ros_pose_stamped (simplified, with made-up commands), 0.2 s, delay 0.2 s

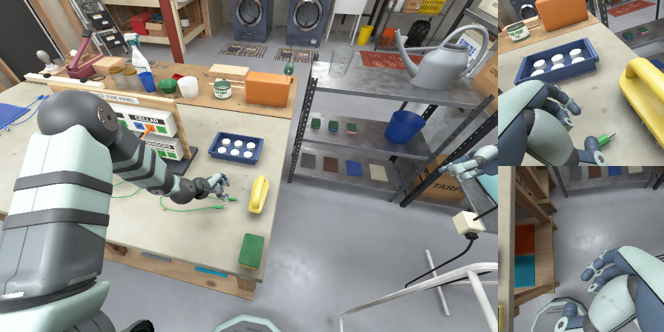R 465 -334 348, -20 79 -58, 59 -38 -72, 20, tips 14 17 90, 14 62 91, 5 37 63, -8 34 55. L 523 151 74, 8 -53 -84, -99 -15 0, 20, tips 14 -17 90, 14 -62 91, 5 -37 62, -8 -34 55. Base. Head 10 49. Camera 132 12 678, 65 11 -75, 17 -99 0
right_pose: {position: {x: 0.4652, y: -0.3337, z: 0.3479}, orientation: {x: -0.828, y: -0.321, z: -0.059, w: 0.456}}
right_gripper: {position: 0.0199}
right_thumb: {thumb_x: 0.0136, thumb_y: 0.0170, thumb_z: 0.0903}
right_index: {index_x: 0.0139, index_y: 0.0621, index_z: 0.0913}
right_middle: {middle_x: 0.0053, middle_y: 0.0369, middle_z: 0.0626}
right_ring: {ring_x: -0.0082, ring_y: 0.0341, ring_z: 0.0552}
left_pose: {position: {x: 0.5233, y: 0.1507, z: 0.0742}, orientation: {x: 0.730, y: -0.623, z: 0.212, w: 0.185}}
left_gripper: {position: 0.0196}
left_thumb: {thumb_x: 0.0136, thumb_y: -0.0170, thumb_z: 0.0903}
left_index: {index_x: 0.0138, index_y: -0.0617, index_z: 0.0913}
left_middle: {middle_x: 0.0053, middle_y: -0.0367, middle_z: 0.0621}
left_ring: {ring_x: -0.0081, ring_y: -0.0337, ring_z: 0.0553}
base: {forward: 0.0000, left: 0.0000, turn_left: 0.000}
head: {pan: 0.167, tilt: 0.851}

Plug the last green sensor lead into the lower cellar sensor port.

right_pose: {position: {x: 0.4654, y: -0.3337, z: 0.3478}, orientation: {x: -0.828, y: -0.321, z: -0.059, w: 0.456}}
right_gripper: {position: 0.0201}
right_thumb: {thumb_x: 0.0137, thumb_y: 0.0168, thumb_z: 0.0903}
right_index: {index_x: 0.0140, index_y: 0.0622, index_z: 0.0913}
right_middle: {middle_x: 0.0053, middle_y: 0.0369, middle_z: 0.0627}
right_ring: {ring_x: -0.0082, ring_y: 0.0341, ring_z: 0.0553}
left_pose: {position: {x: 0.5222, y: 0.1518, z: 0.0656}, orientation: {x: 0.732, y: -0.620, z: 0.213, w: 0.184}}
left_gripper: {position: 0.0198}
left_thumb: {thumb_x: 0.0135, thumb_y: -0.0171, thumb_z: 0.0902}
left_index: {index_x: 0.0133, index_y: -0.0618, index_z: 0.0911}
left_middle: {middle_x: 0.0054, middle_y: -0.0367, middle_z: 0.0615}
left_ring: {ring_x: -0.0082, ring_y: -0.0337, ring_z: 0.0554}
base: {forward: -0.0001, left: 0.0000, turn_left: 0.000}
